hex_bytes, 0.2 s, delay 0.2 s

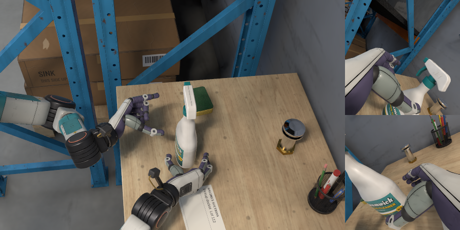R 77 1013 628, -3 34 94, 100 0 3, 90, tips 15 -5 122, 21 100 120, 4 101 123, -12 101 120, -28 99 100. L -11 886 687, 97 20 12, 10 13 -99, 65, tips 15 10 122, 16 -103 119, 6 -36 87, -8 -31 78, -18 -32 71. Camera 1987, 3 79 61, 100 -3 0

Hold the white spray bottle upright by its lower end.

7FF8018A780080080025380181E8007FF7ED80F8017D98008017EA8018007FC80F8008008008008008004D0800800800800800800800800800800800800800800800
